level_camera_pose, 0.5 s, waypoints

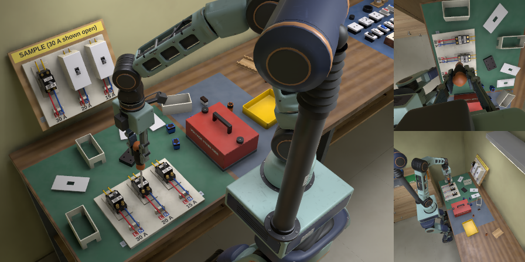R -156 895 797, 0 100 0, -72 0 69, 32. Base. Camera 1920, 0 71 70, 100 -1 0
R461724449500600500428500569032 B500500500

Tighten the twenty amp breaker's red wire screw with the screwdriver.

R460724450500600500408500461000
